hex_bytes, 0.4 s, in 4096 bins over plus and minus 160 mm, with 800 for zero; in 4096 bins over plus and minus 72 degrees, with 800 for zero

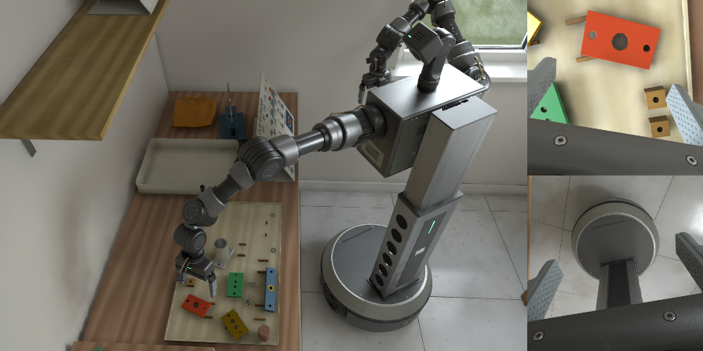R 450 1069 1455, 0 100 0, 89 0 45, 110. L -234 1175 619, -1 98 -22, -88 10 46, 107. Base. Camera 2063, -2 73 68, 100 2 0

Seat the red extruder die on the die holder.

80080080080080080000082B7FA8FB8027EF816065800800800
